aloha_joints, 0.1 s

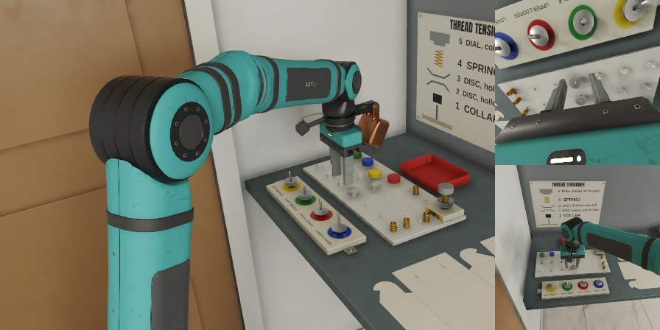R joints -38 13 93 0 73 37, 628 448 68, 0 0 -100, -2 100 0, 42. Camera 163 -444 600, 24 87 -43, 94 -32 -14
[-0.668, 0.233, 1.627, 0.002, 1.280, 0.650, 0.38]

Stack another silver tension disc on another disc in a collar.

[-0.642, 0.258, 1.617, -0.003, 1.263, 0.626, 0.38]
